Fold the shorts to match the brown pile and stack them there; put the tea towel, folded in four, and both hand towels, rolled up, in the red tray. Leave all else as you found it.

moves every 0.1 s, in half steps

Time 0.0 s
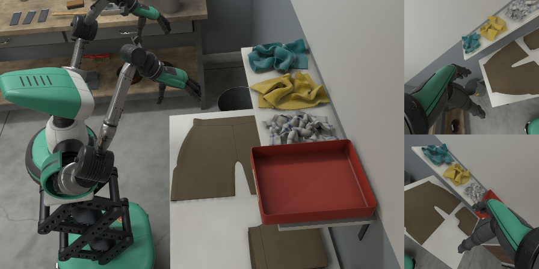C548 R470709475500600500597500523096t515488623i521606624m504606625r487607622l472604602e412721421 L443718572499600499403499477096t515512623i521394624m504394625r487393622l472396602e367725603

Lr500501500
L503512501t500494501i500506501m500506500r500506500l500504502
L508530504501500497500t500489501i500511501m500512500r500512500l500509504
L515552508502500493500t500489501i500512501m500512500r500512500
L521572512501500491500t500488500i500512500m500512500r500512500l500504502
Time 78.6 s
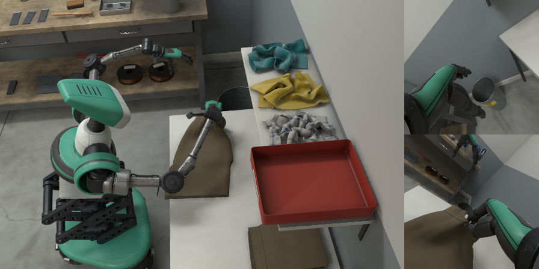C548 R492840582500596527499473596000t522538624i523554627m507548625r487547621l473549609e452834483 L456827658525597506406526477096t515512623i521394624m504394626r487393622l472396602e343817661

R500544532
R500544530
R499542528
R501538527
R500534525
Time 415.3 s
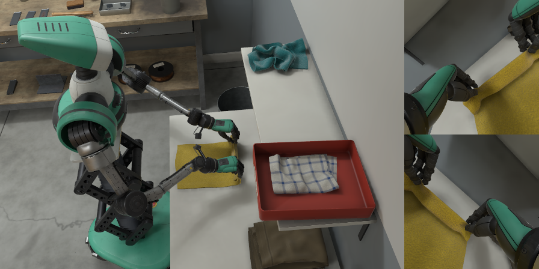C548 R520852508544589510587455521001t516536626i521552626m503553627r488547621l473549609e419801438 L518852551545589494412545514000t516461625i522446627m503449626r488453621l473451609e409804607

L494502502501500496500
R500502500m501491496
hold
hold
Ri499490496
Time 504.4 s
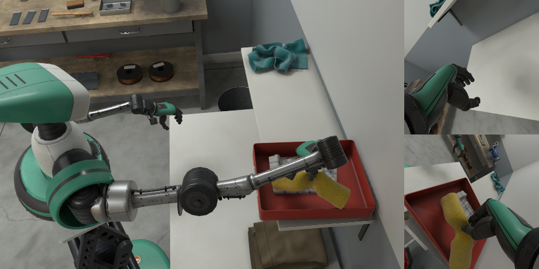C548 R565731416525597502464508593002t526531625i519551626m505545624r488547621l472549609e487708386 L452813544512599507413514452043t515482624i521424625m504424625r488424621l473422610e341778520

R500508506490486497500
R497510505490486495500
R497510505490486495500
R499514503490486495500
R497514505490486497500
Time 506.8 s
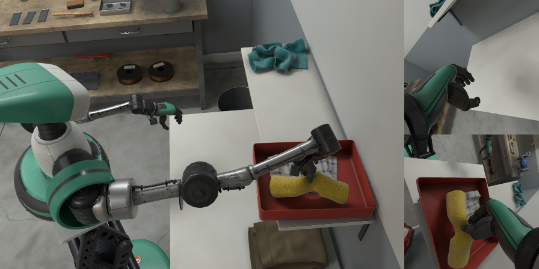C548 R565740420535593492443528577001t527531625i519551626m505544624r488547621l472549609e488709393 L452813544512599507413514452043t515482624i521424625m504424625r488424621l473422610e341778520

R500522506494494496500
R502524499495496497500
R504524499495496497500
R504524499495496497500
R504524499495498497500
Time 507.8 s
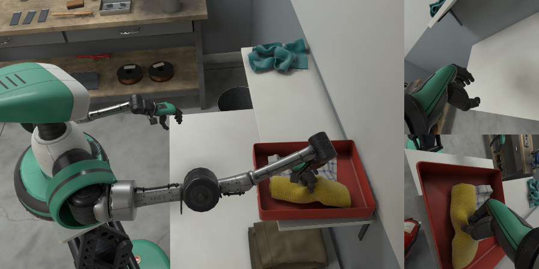C548 R567754419538591485443536574001t527531625i519551626m505544623r488547621l472549609e488716393 L452813544512599507413514452043t515482624i521424625m504424625r488424621l473422610e341778520

R503512497497502499500t491523492
R501508497
hold
hold
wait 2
R501500497t490520493i501488495m500501500r500503501l499502501
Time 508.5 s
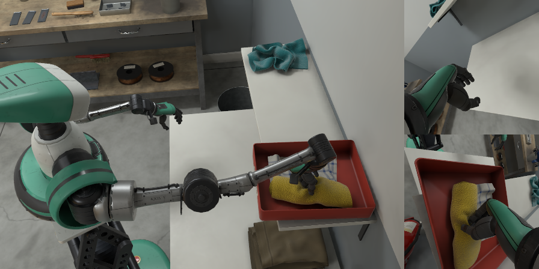C548 R568755419538591483444537574001t527531625i519550625m505544623r488547621l472549609e488717393 L452813544512599506413514452043t515482624i521424625m504424625r488424621l473422610e341778520

R503500497t489507497i502502500m499512502r500508500l498510502
R503498497t488493499i502517501m499521502r499526502l499521501
R501496497t488488500i501521499m500523501r499527501l500521500
R501494496t492486500i501519499m500517500r500518500l501517499
R501492496i501516497m500512500r501507498l501509499
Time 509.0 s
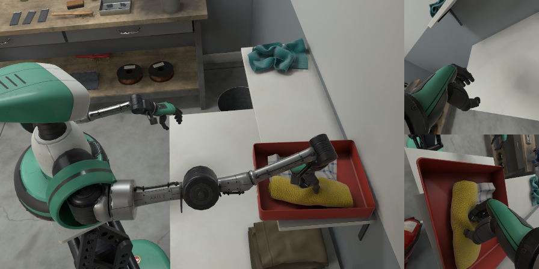C548 R568755418538591483444537574032t515522624i521570626m504568625r487574623l471572610e488716393 L452813544512599506413514452043t515482624i521424625m504424625r488424621l473422610e341778520

R499490496t499497500i500511498m500506500l501505499
R499488498
R499484498i500504500
R499478498t501501500i500499501
R499472496500502500500i500495501
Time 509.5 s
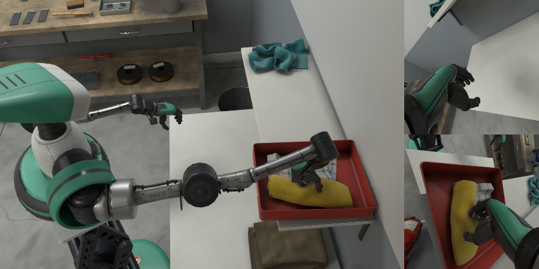C548 R568751417538591483444537574044t514519624i521581624m504574625r488575621l472577609e488712394 L452813544512599506413514452043t515482624i521424625m504424625r488424621l473422610e341778520

R499470498i500494501e491450522
R498474501504504501500e498472507
R494474502507508502500i500498501
R490474501511514502500
R487468504516518503500
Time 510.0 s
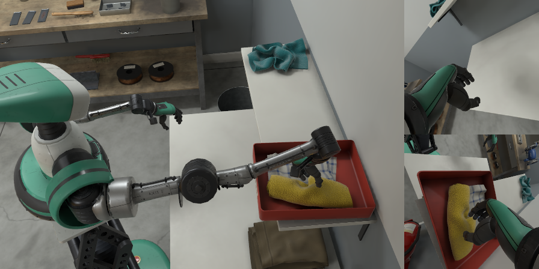C548 R567743418536592486448533579040t515519624i521575625m504574625r488575621l472577609e488710392 L452813544512599506413514452043t515482624i521424625m504424625r488424621l473422610e341778520

R484468503516520505500
R483466506516522505500
R482468508514522504500
R482470510514522504500
R482472510515522506500
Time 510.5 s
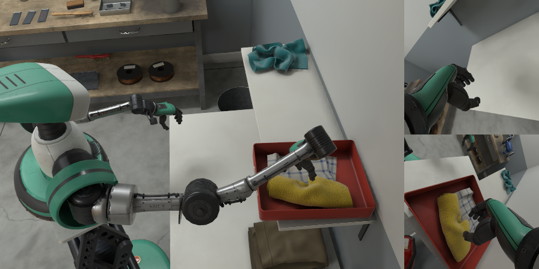C548 R562735420530595492464519591040t515519624i521575626m504574625r488575621l472577609e488719384 L452813544512599506413514452043t515482624i521424625m504424625r488424621l473422610e341778520

R482474508515522506500
R482476510514520504500
R482478510514520504500
R484482510512518504500
R488488508510512503500
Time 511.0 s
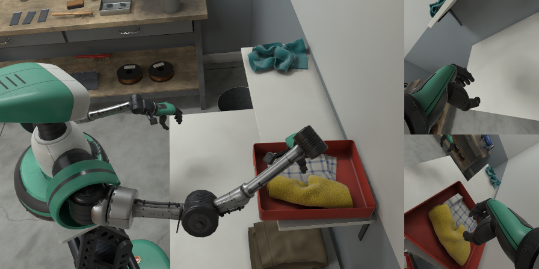C548 R557729422525597499482506598040t515519624i521575626m504574625r488575621l472577609e487725380 L452813544512599506413514452043t515482624i521424625m504424625r488424621l473422610e341778520

R493494504505506503500
hold
R500498500500500500500
hold
hold
hold
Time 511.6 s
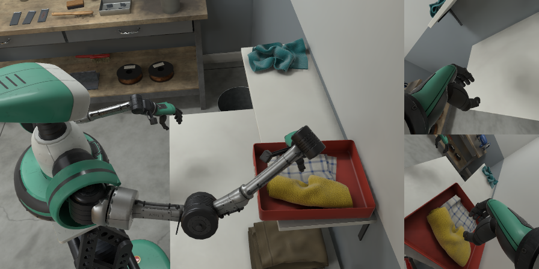C548 R557728423524597500485504599040t515519624i521575626m504574625r488575621l472577609e487726379 L452813544512599506413514452043t515482624i521424625m504424625r488424621l473422610e341778520

R494512508498506501500
R491524518495512504500
R487538525492518507500
R485544530492524507500
R483548531492526507500
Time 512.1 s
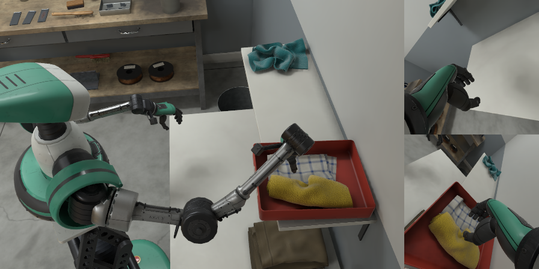C548 R553737429519598491500509600040t515519624i521575626m504574625r488575621l473577609e486732379 L452813544512599506413514452043t515482624i521424625m504424625r488424621l473422610e341778520

R485546524490526508500
R489544518490526508500
R494544513489524506500
R497542505493518504500
R499540503499512503500
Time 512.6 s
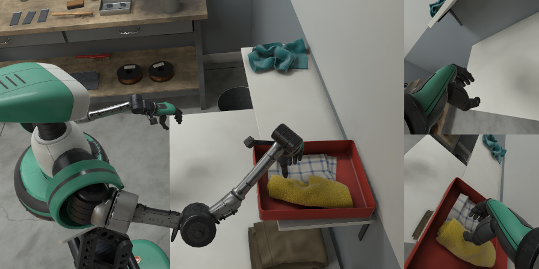C548 R551749432511597480519517597040t515519624i521575626m504574625r488575621l473577609e484739380 L452813544512599506413514452043t515482624i521424625m504424625r488424621l473422610e341778520

R500538500500508500500
R499534498500506500500
R499526498500504500500
R499520498
R500510500500502500500
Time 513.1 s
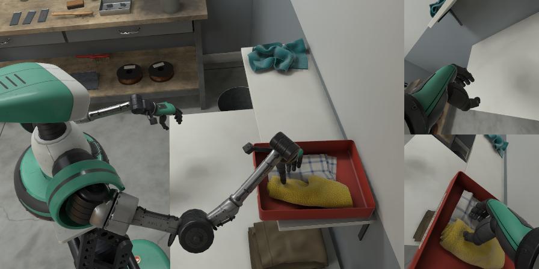C548 R551756432509597480523518596040t515519624i521575626m504574625r488575621l473577609e483744378 L452813544512599506413514452043t515482624i521424625m504424625r488424621l473422610e341778520

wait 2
Rt500500501
Rt500502501i500496500m500497500r500498500l500497500
R503502495502506499500t500504500i500494500m500495500r500495500l500495500
R503502490504514499500t500506500i500494500l500495500
R503502490504514499500t500506500i500494500m500495500r500496500l500495500
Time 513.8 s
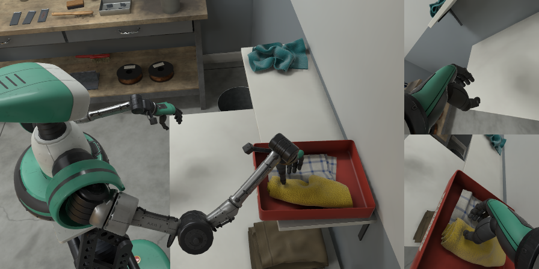C548 R551756431509598480529516594032t515523624i521569626m504570625r488571621l473573609e482745377 L452813544512599506413514452043t515482624i521424625m504424625r488424621l473422610e341778520

R501502491502510499500i500494500m500495500r500496500l500495500
R500502494500506500500t499504500i500494500m500495500r500496500l500495500
R500500494t499505500i500494500m500495500r500496500l500495500
R498500494502498499500t499505500i500494500m500495500r500496500l500495500
R497500492504496499500t500505500i500494500m500495500r500496500l500495500
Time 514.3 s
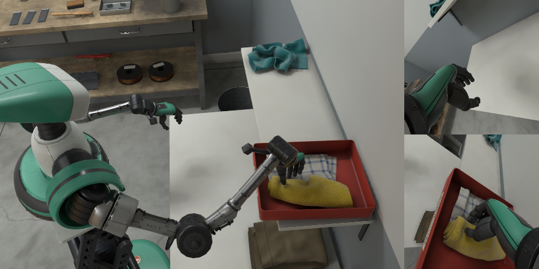C548 R551756429508598481533515593016t515530625i521561626m504563625r488565621l473565609e481745375 L452813544512599506413514452043t515482624i521424625m504424625r488424621l473422610e341778520

R497498492506494498500t500505500i500493500m500495500r500496500l500495500
R497498492508494497500t500505500i500493500m500495500r500496500l500495500
R497500492509494497500t499505500i500493499m500495500r500496500l500495500
R497500492509494497500t499505500i500492499m500495500r500496500l500495500
R499500496508494497500t499506500i500493498m500495500r500496500l500495500
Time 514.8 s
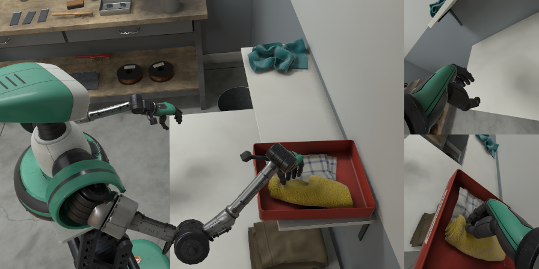C548 R550756428511599489528508596003t515536625i521553626m504555625r488559621l472557609e480748372 L452813544512599506413514452043t515482624i521424625m504424625r488424621l473422610e341778520

R501500497504494499500t500507499m500495500r500496500l500495500
R500502500503496501500t500509499i500496499m500495500r500496500l500495500
Rt500504499i499498499m500495500r500496500l500495500
Rt500506498i499495498m500499499r500493500
Rt501511496i499492497m500498498r500492500
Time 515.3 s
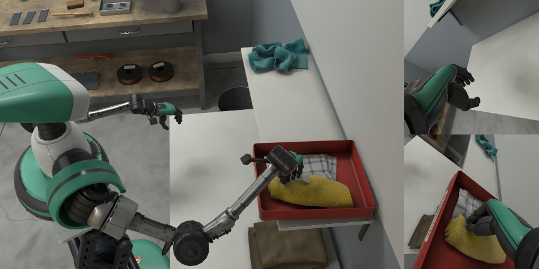C548 R550756428512599491526505596000t515538626i521551626m504549626r488553622l472550609e479748371 L452813544512599506413514452043t515482624i521424625m504424625r488424621l473422610e341778520

Rt502516495i499491497m500498498r500494500
Rt502515495
hold
hold
hold
R501504496
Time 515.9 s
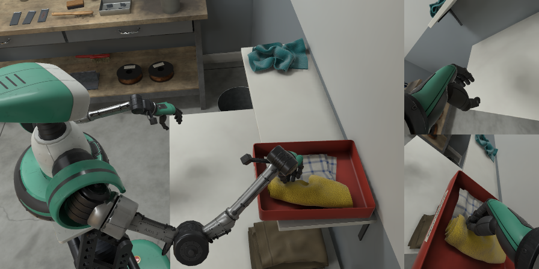C548 R550756428512599491526506596000t513542624i521549625m504549625r488547622l472549609e479748371 L452813544512599506413514452043t515482624i521424625m504424625r488424621l473422610e341778520

R500506494498498501500
R499506490496496501500
R497506486496496499500
R494506483496494501500
R494504481496492501500
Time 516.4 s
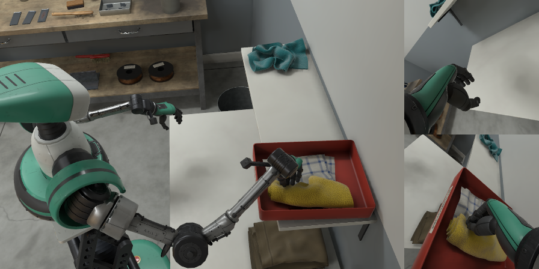C548 R549757425512599489522508597000t513543624i521549625m504550625r488547622l472549609e479748370 L452813544512599506413514452043t515482624i521424625m504424625r488424621l473422610e341778520

R495504480496492501500
R495504480496492501500
R495504480496492501500
R495506480496492501500
R496506482496492501500
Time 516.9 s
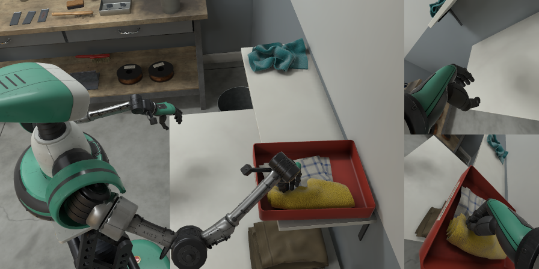C548 R548757419513598486514512598000t513543624i521549625m504550625r488547622l472549609e479747367 L452813544512599506413514452043t515482624i521424625m504424625r488424621l473422610e341778520

R498504482496492501500
R499504484496494501500
R498506488498496501500
R499506492
hold
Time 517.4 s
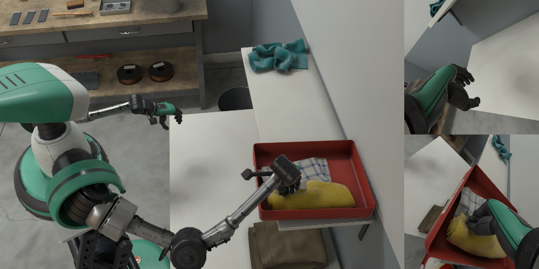C548 R548758417513598485510514599000t513543624i521549625m504550625r488547622l472549609e478747366 L452813544512599506413514452043t515482624i521424625m504424625r488424621l473422610e341778520

R499504498
hold
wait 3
R500498500
R500490500
R501478502
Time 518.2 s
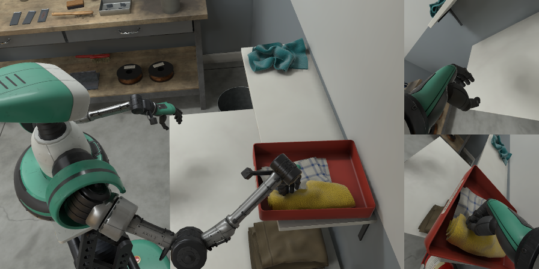C548 R547756416513598485510514598000t513544624i521549625m504550625r488547622l472549609e479746366 L452813544512599506413514452043t515482624i521424625m504424625r488424621l473422610e341778520

R501468504
R499458509506502498500
R498452513509506497500
R497448516513508496500
R496446520515510493500
